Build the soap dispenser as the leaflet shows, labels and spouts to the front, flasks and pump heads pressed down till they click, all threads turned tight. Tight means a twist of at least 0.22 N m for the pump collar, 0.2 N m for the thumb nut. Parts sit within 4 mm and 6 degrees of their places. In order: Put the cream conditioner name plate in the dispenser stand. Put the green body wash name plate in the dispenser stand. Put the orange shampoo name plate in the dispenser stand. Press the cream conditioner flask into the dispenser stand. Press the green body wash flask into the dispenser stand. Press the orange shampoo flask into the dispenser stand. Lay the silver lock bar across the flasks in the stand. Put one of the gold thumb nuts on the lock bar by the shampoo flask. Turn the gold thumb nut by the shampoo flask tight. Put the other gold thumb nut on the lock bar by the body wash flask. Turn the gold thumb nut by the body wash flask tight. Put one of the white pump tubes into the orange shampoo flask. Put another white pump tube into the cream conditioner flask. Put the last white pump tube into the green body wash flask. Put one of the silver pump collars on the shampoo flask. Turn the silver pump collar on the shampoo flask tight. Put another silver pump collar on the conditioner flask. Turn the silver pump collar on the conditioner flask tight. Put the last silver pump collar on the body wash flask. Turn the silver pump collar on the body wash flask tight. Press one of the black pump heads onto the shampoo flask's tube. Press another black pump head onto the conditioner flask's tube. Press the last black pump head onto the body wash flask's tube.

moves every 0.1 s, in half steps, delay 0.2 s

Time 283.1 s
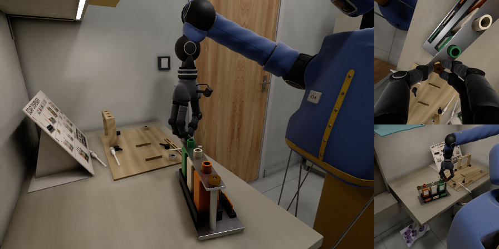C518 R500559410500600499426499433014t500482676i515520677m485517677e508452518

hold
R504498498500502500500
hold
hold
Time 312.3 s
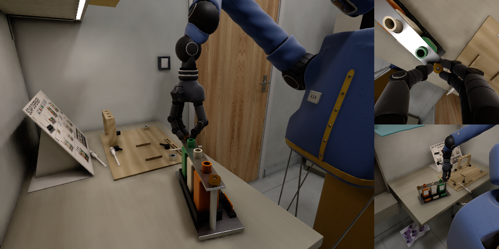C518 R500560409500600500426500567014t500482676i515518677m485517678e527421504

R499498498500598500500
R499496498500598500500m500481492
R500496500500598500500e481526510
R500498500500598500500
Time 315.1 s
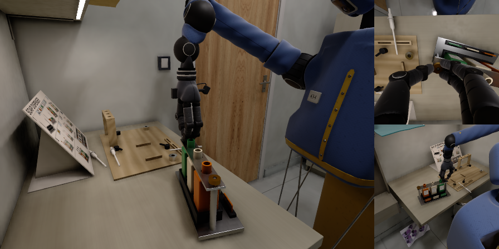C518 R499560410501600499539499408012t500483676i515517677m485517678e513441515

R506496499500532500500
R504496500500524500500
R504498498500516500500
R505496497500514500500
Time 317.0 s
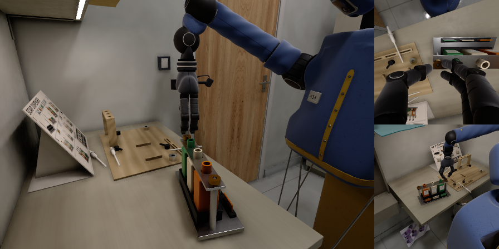C518 R499550410500600499516499401023t500477676i515522677m485522678e518435516

R502484499m500501500e512484498
Ri500501500
Rt500499500
hold
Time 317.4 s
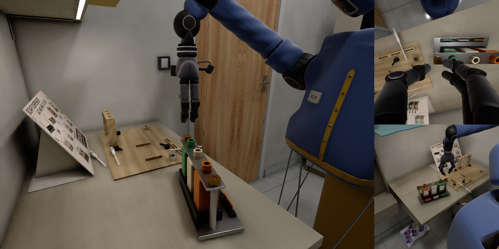C518 R499543410500600499516499401026t500475676i515524678m485524678e522429516

R505496497
hold
hold
R504496498
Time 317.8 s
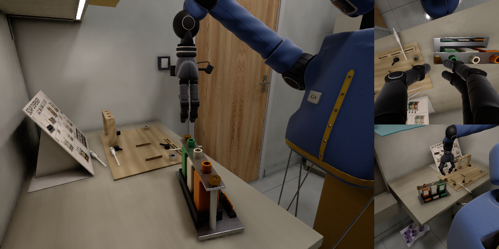C518 R499543410501600499516499401027t500474676i515524678m485524678e522429516

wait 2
R504498498
hold
R503498496
R502498495 B499499500
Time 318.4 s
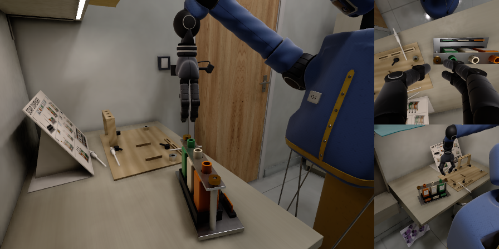C518 R499543410501600499516499401027t500474676i515524678m485524678e522429516

R498498492 B497497500
R496498488 B496495500
R495496487 B495494500
R493498483 B494493500
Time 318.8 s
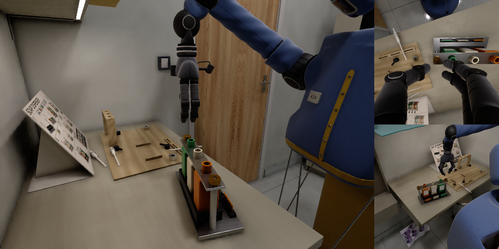C518 R499543410501600499516499401027t500474676i515524678m485524678e522429516

R493498479 B493492500
R491498475 B492491500
R489496474 B491490500
R489496474 B490489500
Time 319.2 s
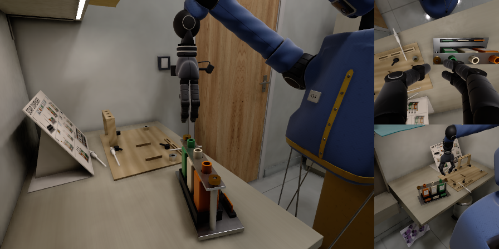C518 R499543410501600499516499401027t500474676i515524678m485524678e524430515

R488498473 B490488500
R487498471 B490488500
R487498471 B489488500
R487498471 B489488500
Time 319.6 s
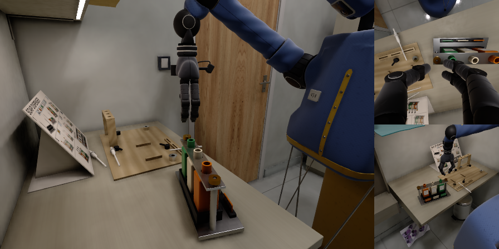C518 R499543410501600499516499401027t500474676i515524678m485524678e525430515

R488496473e497500472 B489488500
R488498473 B490489500
R489498474 B490489500
R489498474 B491490500
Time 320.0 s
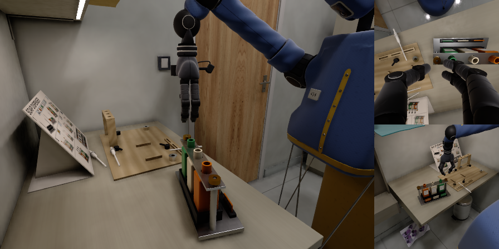C518 R500543410501600499516499401027t500474676i515524678m485524678e528430514

R490498478 B492491500
R491496480 B493491500
R493498483 B494493500
R495498487 B495494500
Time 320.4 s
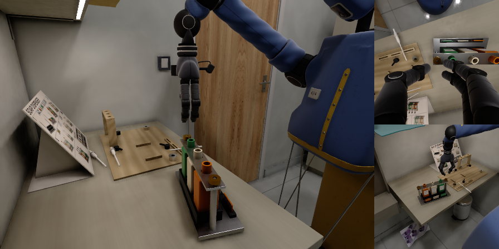C518 R500543410501600499516499401027t500474676i515524678m485524678e530431514

R498498488 B496495500
R500496491 B497497500
hold
hold
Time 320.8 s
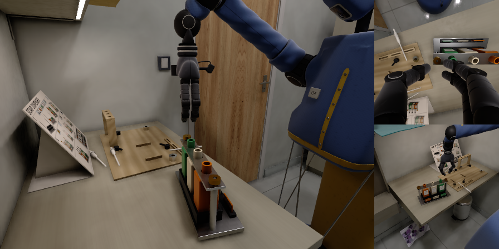C518 R500543410501600499516499401027t500474676i515524678m485524678e531431514

hold
R502498499
hold
hold
hold
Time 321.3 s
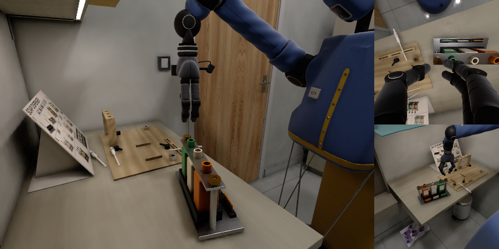C518 R500543410501600499516499401027t500474676i515524678m485524678e531431515

Rt500495502i500505502m500506502
Rt500480506i500523506m500524506
Rt500455506i500547505m500544505
Rt500446500i500552499m500550500
Rt500456495i500545494m500544494
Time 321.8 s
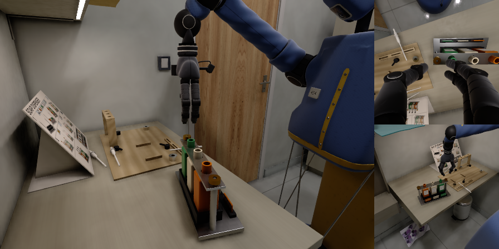C518 R500543410501600499516499401069t500454682i515546684m485546684e531431515

Rm500528494
Rt500486495m500514496
hold
Rt500499499i500499500m500499500
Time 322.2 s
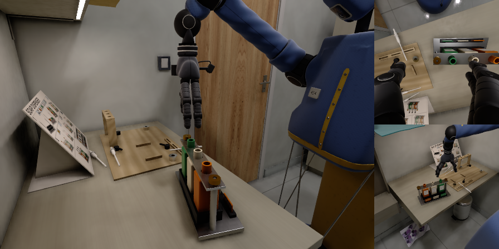C518 R500543410501600499516499401153t500411678i515590679m485589678e531431515

R505504504500496500500t500511500i500490500m500490500
R508512514500492500500t500513501i500488500m500488500
R510522531500486500500t500512500i500490499m500489499
R514532543500478500500t500509499i500491499m500490499
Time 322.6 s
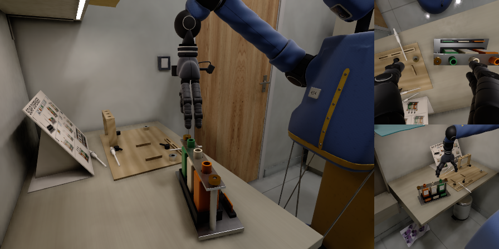C518 R500545411501600499519499402142t500417677i515581679m485581679e531431516

R518542554500472500500i500490500m500489500
R519548560500470500500t500505500i500489500m500488500e495516555
R521548564500468500500t500506500i500489500m500487500e497516558
R521546564500468500500t500507500i500489500m500488500e497518558
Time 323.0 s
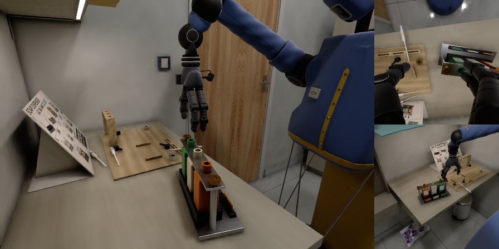C518 R503554423501600499538498407120t500426676i515569678m485568678e530434527

R521546564500468500500t500508500i500489500m500488500e497520558
R520546567500468500500t500508500i500489500m500488500e500520559
R521544566500466500500t500509500i500489500m500488497e500520559
R521544566500466500500t500509500i500488497m500488492e502520558
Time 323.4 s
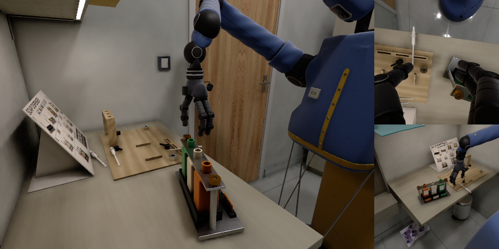C518 R507564438501600498559498420097t500435677i515556678m485553678e530438539

R520544567501466502500t500509500i500488492m500487486
R520542567501468502500t500509500i500488486m500488485
R521542566500468500500t500510499i500488485m500489490
R520546567500468500500t500512492i500489490m500490496e506526558
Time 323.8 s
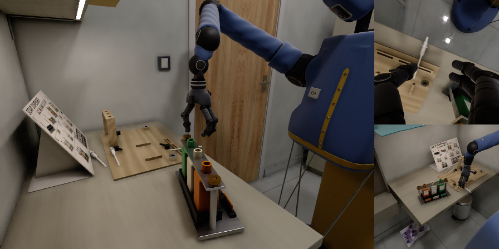C518 R512574452501600498578498437070t500446677i515540671m485536665e531442552

R518546559500470500500t500512487i500490495m500491499e503530553
R516548551500474500500t500512484i500491499e492558557
R512544535500482500500t500511489m500496500e485562544
R509538520501490502500t500509495i500495500m500498500e485546524
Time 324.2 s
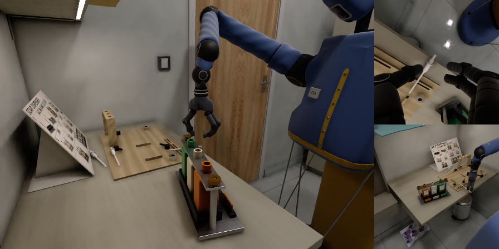C518 R515585465501600498590498457043t500462664i515528660m485525660e532450564

R505526504t500507499e489526506
R504518498t500505500e491518500
R502510499t500505500e495512503
R502502499500500500500t500504499i500499499m500499499e497506504
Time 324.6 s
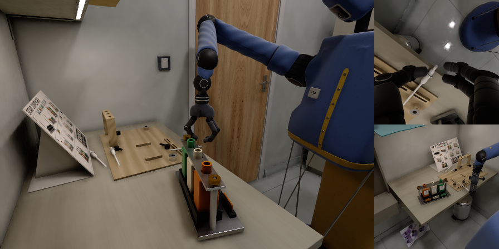C518 R516592468501600498592498461029t500471659i515523660m485524660e529456566

R502498499t500501500i500500499
Rt500501500
Rt500501500i500501500
Rm500500501
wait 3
R500498500
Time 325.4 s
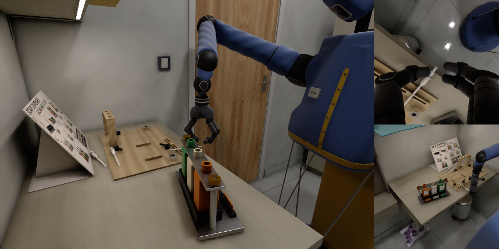C518 R516593468501600498592498461025t500475659i515523660m485523660e529456566

hold
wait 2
R501508497t500505500i500496501m500494500
R499520498
R500530500i500495500
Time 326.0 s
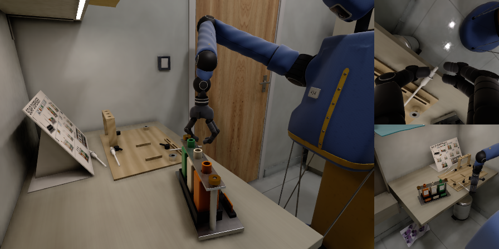C518 R516593468501600498592498461025t500476659i515523660m485523660e529457566

R502532499t500503500i500495500m500494500
R502524499t500503500i500495500m500494500
R502514499t500503500i500495500m500494500
R504506500t500504500i500495500m500494500
